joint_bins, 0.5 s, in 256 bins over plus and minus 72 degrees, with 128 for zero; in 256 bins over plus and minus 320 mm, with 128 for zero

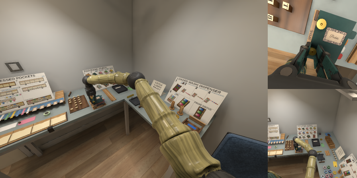R joints 102 14 65 58 -68 -77 -148, 964 -37 73, 1 1 -100, 13 -99 -1, 21. Torso joints 559. Base. Head -29 30. Camera 130 -44 633, 76 -42 -50, -49 -87 0

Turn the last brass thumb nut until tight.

134 125 113 128 141 135 161 37 128 128 128 128 128 128
